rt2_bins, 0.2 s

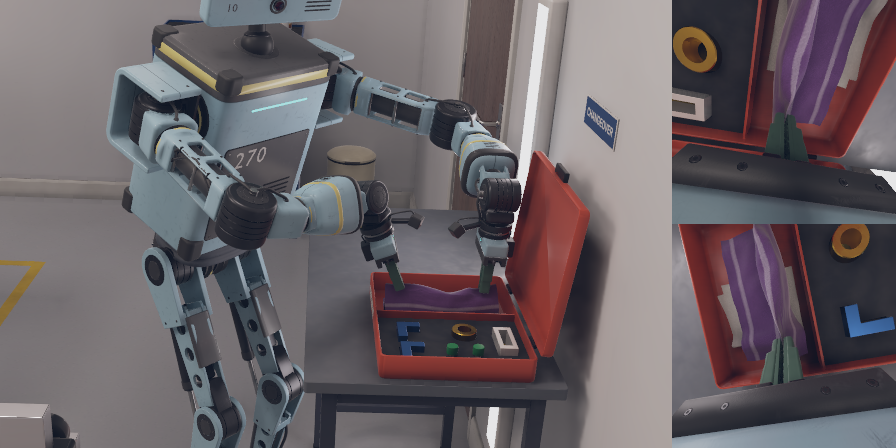R 443 49 85, 27 28 -92, 66 -75 -4, 3. L 579 172 83, -6 0 -100, -65 76 4, 3. Base. Camera 1430 -1382 887, -59 72 -36, 77 64 4

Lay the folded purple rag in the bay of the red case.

0 120 138 125 102 106 129 243 119 138 125 103 106 129 242 128 128 128
